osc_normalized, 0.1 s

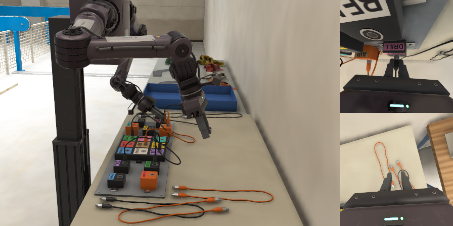R 439 -418 252, 37 -6 -93, -17 -99 0, 25. L 252 314 57, 83 -21 -52, 26 97 3, 13. Base. Camera 384 -1542 670, -5 95 -31, 100 6 2

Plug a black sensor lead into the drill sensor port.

[0.000, 0.000, 0.000, 0.000, 0.000, 0.000, 0.54, -0.004, 0.001, 0.016, 0.002, 0.014, 0.003, 1.00, 0.000, 0.000, 0.000]
